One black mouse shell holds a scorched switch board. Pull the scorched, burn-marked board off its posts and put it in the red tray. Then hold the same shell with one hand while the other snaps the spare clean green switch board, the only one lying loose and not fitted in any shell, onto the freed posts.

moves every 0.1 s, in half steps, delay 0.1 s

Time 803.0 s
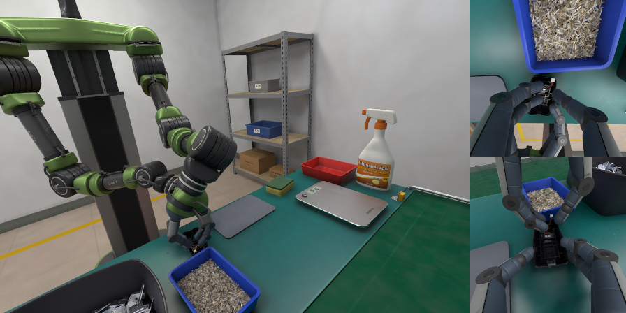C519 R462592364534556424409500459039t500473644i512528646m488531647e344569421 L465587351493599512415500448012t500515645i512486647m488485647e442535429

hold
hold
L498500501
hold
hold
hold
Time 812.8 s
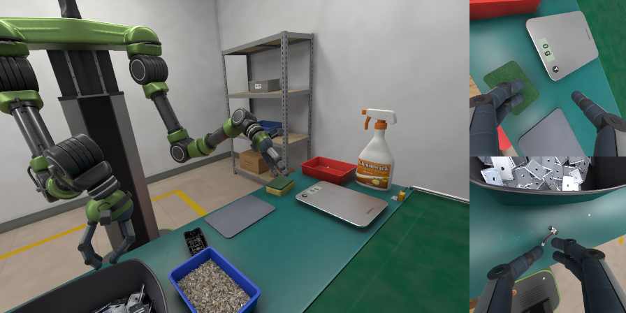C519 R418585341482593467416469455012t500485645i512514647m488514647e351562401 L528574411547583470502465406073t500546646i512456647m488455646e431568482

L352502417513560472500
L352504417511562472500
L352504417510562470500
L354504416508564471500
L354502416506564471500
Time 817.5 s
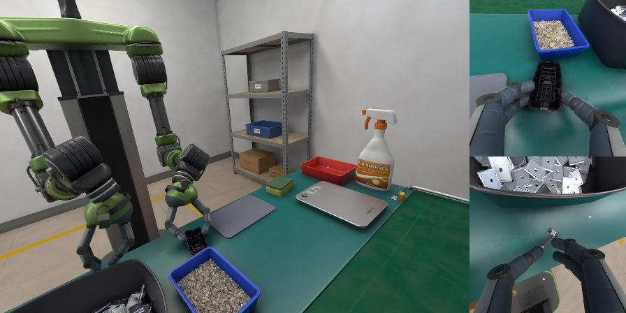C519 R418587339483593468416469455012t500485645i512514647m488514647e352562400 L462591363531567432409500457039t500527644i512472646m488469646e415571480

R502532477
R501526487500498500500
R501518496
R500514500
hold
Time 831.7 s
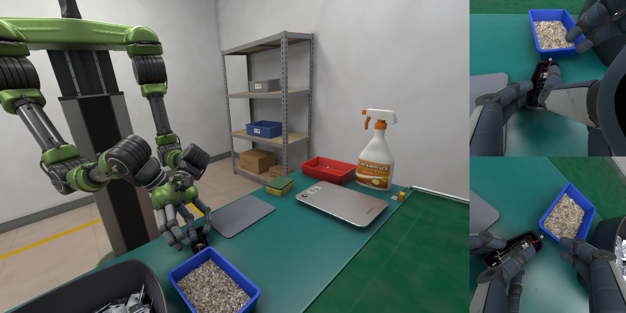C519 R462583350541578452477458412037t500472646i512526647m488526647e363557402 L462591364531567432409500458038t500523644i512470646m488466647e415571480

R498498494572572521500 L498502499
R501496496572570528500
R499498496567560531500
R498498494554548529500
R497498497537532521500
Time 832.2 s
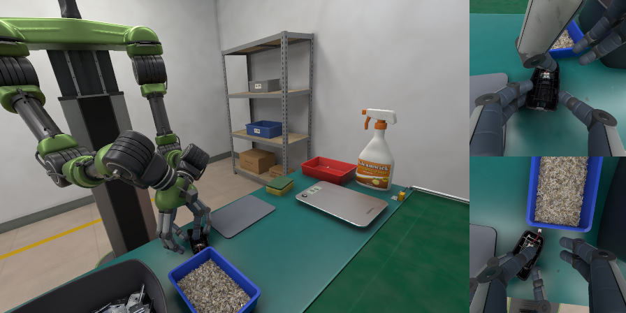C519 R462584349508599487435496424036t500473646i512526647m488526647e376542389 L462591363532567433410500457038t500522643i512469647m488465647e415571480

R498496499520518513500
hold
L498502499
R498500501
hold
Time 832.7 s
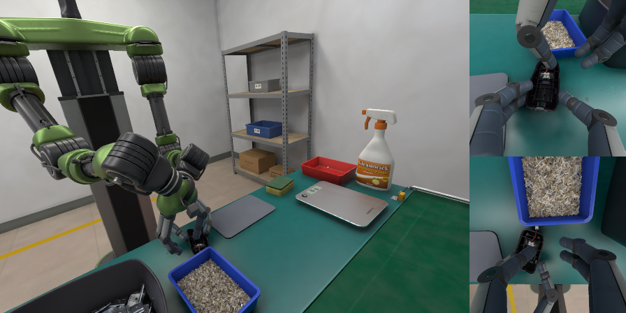C519 R462584349499600499427499431036t500473646i512526647m488526647e378538386 L462591363532567433410500457038t500522643i512469647m488465647e415571480

hold
R501516504501500498500
R504530507
R504534507 Lt500488495
R501528504
R501518502
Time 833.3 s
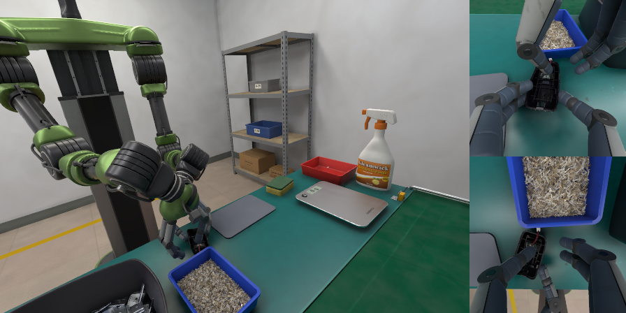C519 R463589350500600500427500431036t500473646i512526647m488526647e378538387 L462591363532567433410500457038t500522643i512469647m488465647e415571480

R498514501
R498510501
R498512501
R498514499
R498516499
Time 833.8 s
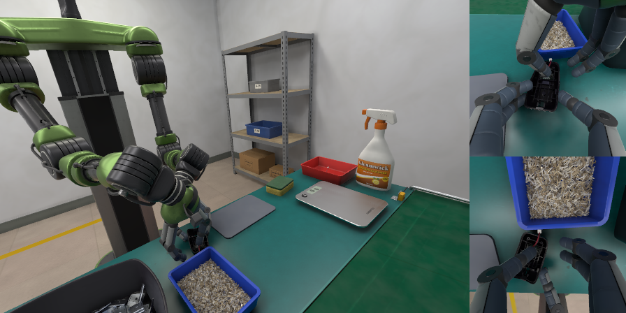C519 R463590350501600501427501431035t500474645i512526647m488526647e378538387 L462591363532567433410500457038t500522643i512469647m488465647e415571480

R496516499
Rt500498501
R496516499499500502500
Rt500497502
hold
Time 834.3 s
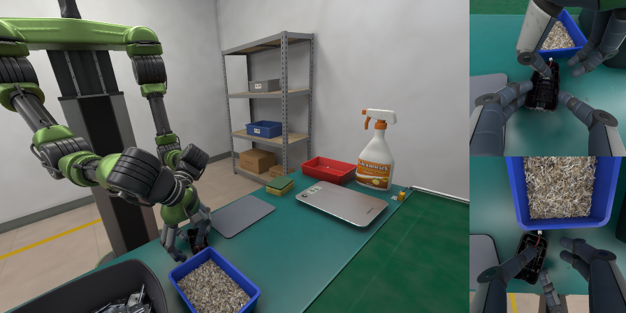C519 R463590350502600501428502431035t500474645i512526647m488526647e378538386 L462591363532567433410500457038t500522643i512469647m488465647e415571480

hold
R496512499t500496502
R496508499
R496506501
R498504501
R498502501
R498498501t500496501
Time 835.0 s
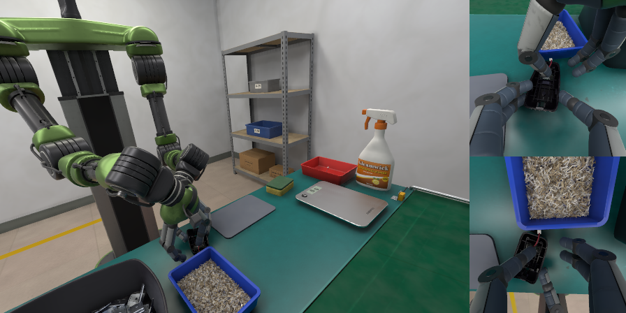C519 R463590350501600501428501431036t500473646i512526647m488526647e378538386 L462591363532567433410500457039t500523643i512469647m488465647e415571480

R499496502
R499490502
R499478502
R498464501t500501500
R498454501t500503499
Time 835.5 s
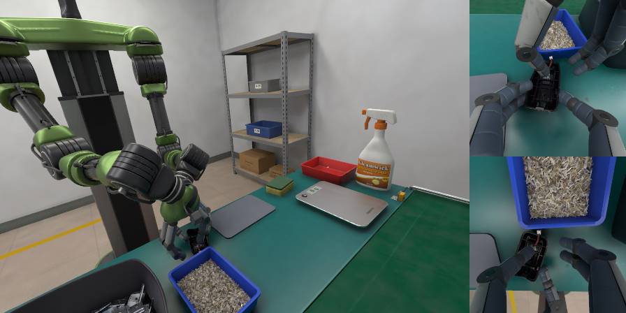C519 R463587350500600500428500431039t500470647i512526647m488526647e378538387 L462591363532567433410500457039t500522643i512469647m488464647e415571480

R498450501
R498462501
R498476501
hold
hold
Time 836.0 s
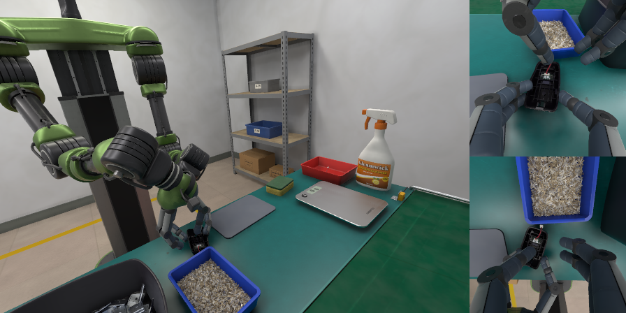C519 R463581350500600500427500431036t500472646i512526647m488526647e379537386 L462591363532567433410500457039t500522643i512469647m488464647e415571480

hold
hold
R499486496 Lt500493498i500505499m500508499
R500474494 Lt500499500i500501500m500501500
R503458489 Lt500502500i500498500m500499500
R504450486 Lt500503500i500497500m500498500
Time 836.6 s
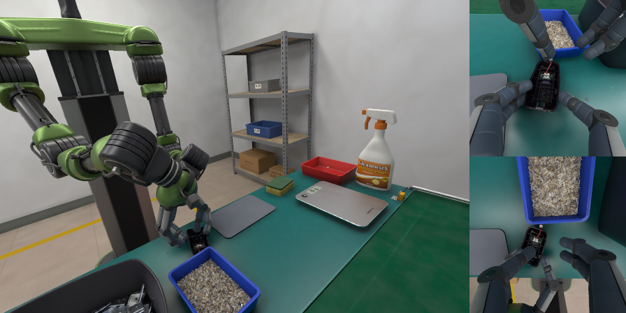C519 R463577349500600500427500431036t500472646i512526647m488526647e380536385 L462591363532567433410500457041t500523643i512468647m488463648e415571480

R506444484 Lt500504500i500496500m500497500
R503442482 Lt500512501i500492500m500492499
R504448484 Lt500515502i500489500m500489499
R501458489 L499498502t500513502i500493500m500489499
R500474494 L493480512t500508501i500498499m500490499
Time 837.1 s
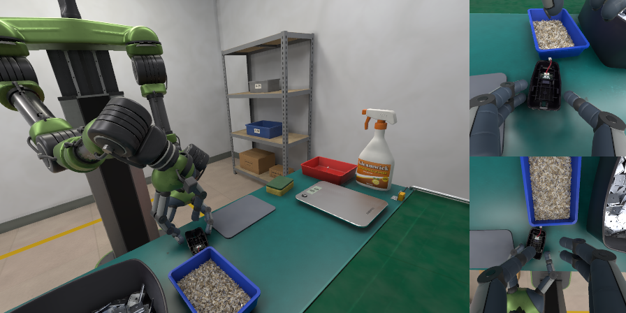C519 R464568346500600500428500431036t500472646i512526647m488526647e382531383 L462592363531567433409500458061t500536644i512459647m488457647e415571480

R499486498 L489458526t500504501i500501500
L482430540m500501500
L476416548m500507500
L476418546m500509501
L480432539
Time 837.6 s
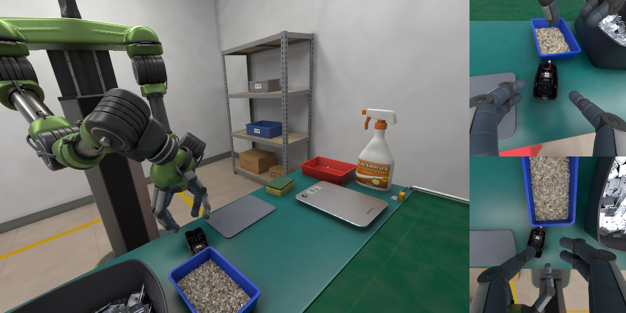C519 R464565345500600500428500431036t500472646i512526647m488526647e383529382 L459580370531567433410500457068t500542646i512459647m488455646e413571484

L487458527
L494478514
hold
hold
hold
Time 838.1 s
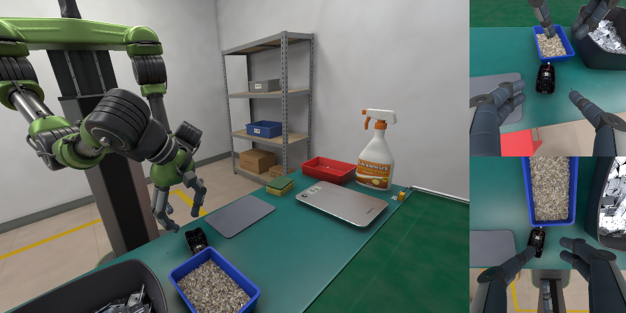C519 R464565345500600500427500431036t500472646i512526647m488526647e383529382 L457574373531567433409499458066t500542646i512459647m488459647e412572485

hold
hold
hold
hold
hold
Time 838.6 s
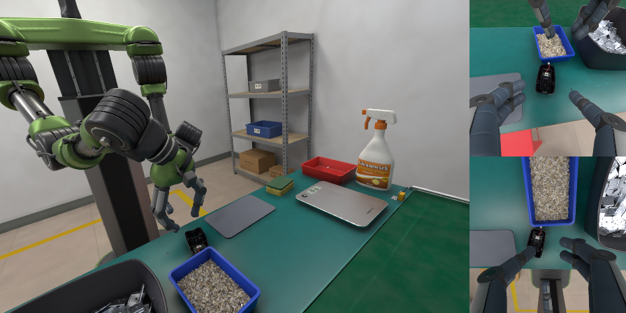C519 R464565345500600500427500431036t500472646i512526647m488526647e383529382 L457574373531567433409499457066t500542646i512459647m488459647e412572485

hold
hold
hold
hold
hold
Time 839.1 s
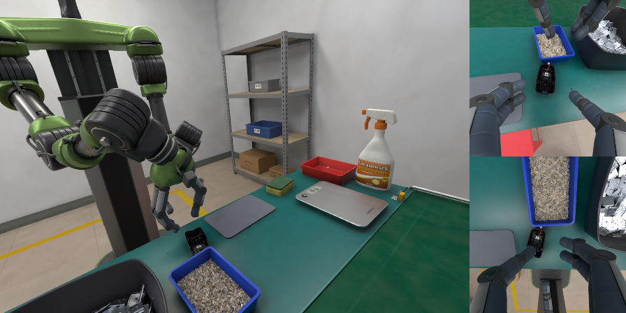C519 R464565345500600500427500431036t500472646i512526647m488526647e383529382 L457574373531567433409499457066t500542646i512459647m488459647e412572485

done
